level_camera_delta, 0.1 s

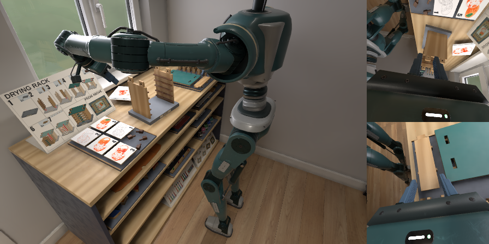R 160 604 1376, -36 71 -61, -86 0 51, 58. L -292 346 751, 35 82 45, -79 0 61, 28. Base. Camera 654, -1 60 80, 100 2 0

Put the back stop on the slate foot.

R499517501500499500500 L500500500 B500500500
